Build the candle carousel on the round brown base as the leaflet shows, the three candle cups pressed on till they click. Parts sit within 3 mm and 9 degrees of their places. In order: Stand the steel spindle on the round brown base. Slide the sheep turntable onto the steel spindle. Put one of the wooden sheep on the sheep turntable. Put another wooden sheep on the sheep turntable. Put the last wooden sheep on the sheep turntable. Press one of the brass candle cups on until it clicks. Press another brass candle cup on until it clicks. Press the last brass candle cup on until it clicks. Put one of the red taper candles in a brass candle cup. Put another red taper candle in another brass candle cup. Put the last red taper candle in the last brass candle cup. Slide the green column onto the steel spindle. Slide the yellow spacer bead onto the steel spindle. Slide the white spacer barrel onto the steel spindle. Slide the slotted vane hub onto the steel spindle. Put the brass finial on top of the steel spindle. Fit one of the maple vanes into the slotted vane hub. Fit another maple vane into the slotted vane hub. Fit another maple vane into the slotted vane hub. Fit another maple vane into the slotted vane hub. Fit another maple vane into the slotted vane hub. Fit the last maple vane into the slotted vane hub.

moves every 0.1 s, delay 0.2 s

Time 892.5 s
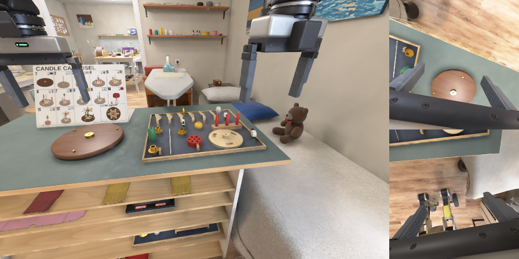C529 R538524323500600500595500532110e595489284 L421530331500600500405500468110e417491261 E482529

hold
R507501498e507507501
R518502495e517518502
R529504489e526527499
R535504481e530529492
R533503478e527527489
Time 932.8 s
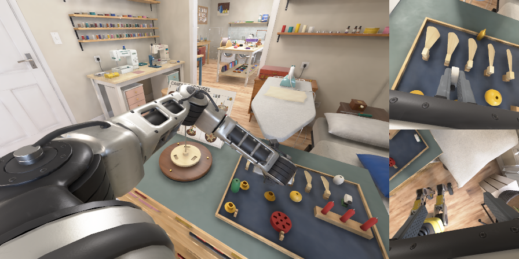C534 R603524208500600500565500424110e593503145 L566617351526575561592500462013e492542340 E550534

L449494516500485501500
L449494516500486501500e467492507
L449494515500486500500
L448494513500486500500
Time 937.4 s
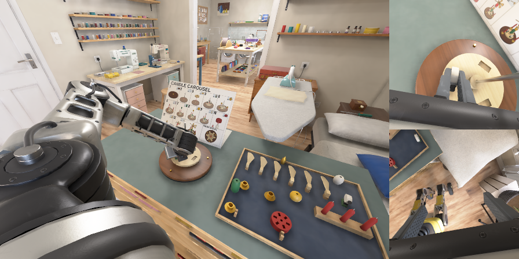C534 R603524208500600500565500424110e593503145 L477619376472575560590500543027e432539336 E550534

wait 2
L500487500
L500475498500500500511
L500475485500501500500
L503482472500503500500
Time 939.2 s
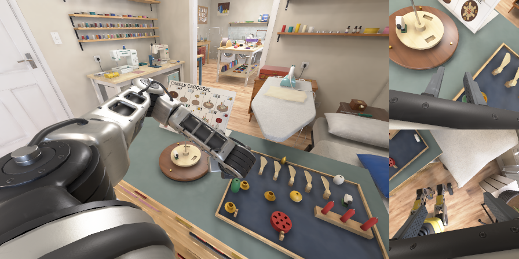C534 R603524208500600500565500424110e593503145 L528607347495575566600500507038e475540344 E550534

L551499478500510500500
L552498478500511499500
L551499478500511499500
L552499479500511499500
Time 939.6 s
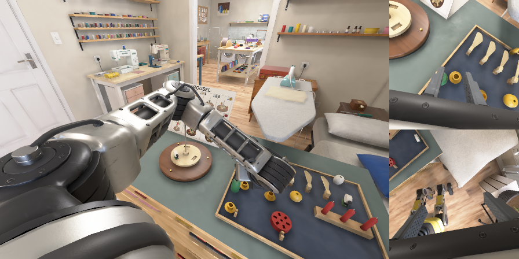C534 R603524208500600500565500424110e593503145 L547607339504575567600501493038e490541341 E550534

L552499479500511500500
L551499478500511500500
L551499478500510499500
L550499479500510499500
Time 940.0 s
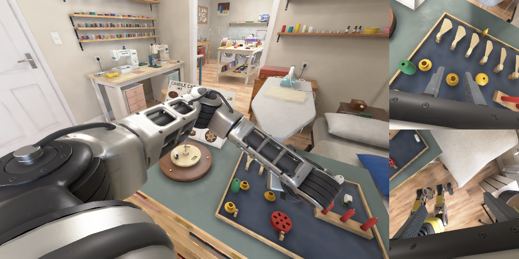C534 R603524208500600500565500424110e593503145 L573607329516575565597501476038e509543331 E550534

L543499482500509500500
L533499486500508500500
L518499492
L506500498
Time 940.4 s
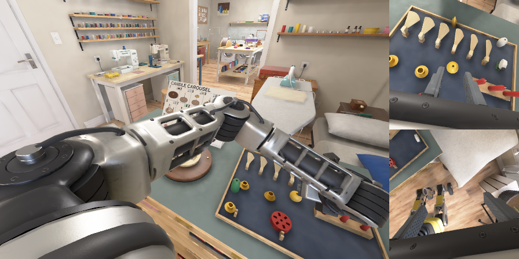C534 R603524208500600500565500424110e593503145 L592607321524575562593501463038e521544321 E550534

hold
hold
B500500499
B500500490
B500500475
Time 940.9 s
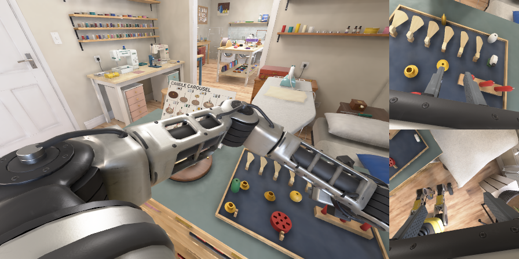C534 R603524208500600500565500424110e593503145 L595607319526575561592500460038e521544320 E550534

R500500499 L501499499 B500500458
R500500498 L501499498 B500500445
B500500436
B500500434
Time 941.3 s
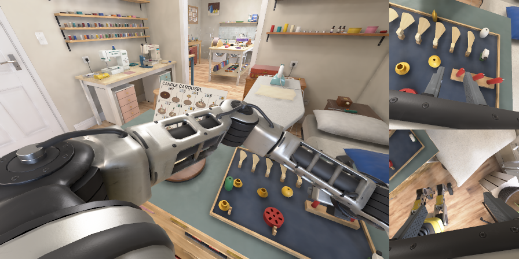C534 R603524208500600500565500424110e591503143 L596606319526575561592500460038e524544319 E550534

B500500437
R500500500 B500500445
B500500458
B500500475
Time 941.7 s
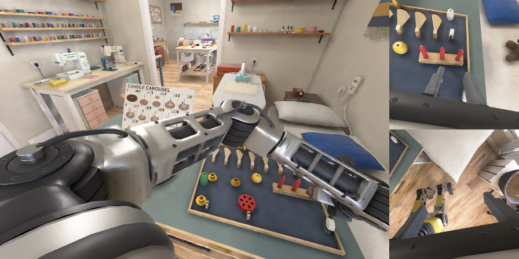C534 R603524208500600500565500424110e591503143 L596606319526575561592500460038e523544319 E550534

R500500501
R500500502 L499500502
hold
hold
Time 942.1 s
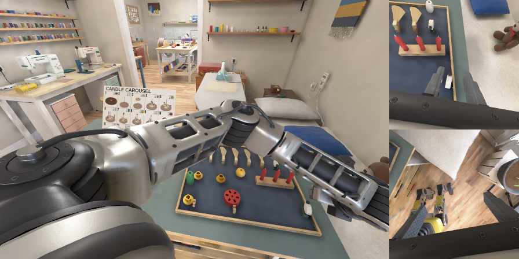C534 R603524208500600500565500424110e593503145 L596606319526575561592500461038e521544320 E550534

hold
L500514500
L501529499
L501533499
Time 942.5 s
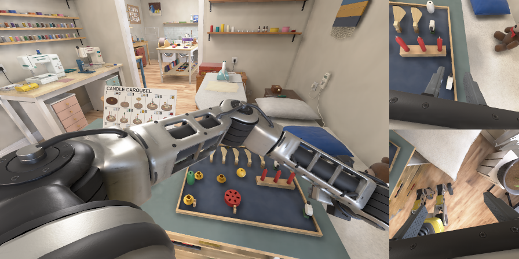C534 R603524208500600500565500424110e593503145 L596607320526574561592500460038e521545320 E550534

L501527499
L500516499
hold
hold
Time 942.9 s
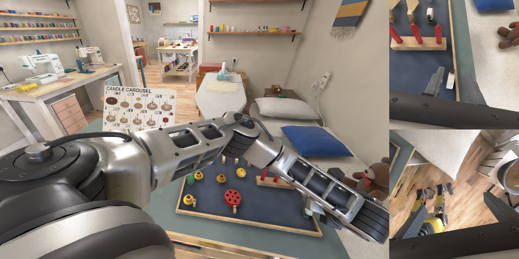C534 R603524208500600500565500424110e593503145 L596619319526575561592500460038e522552317 E550534

hold
hold
L499500501
hold
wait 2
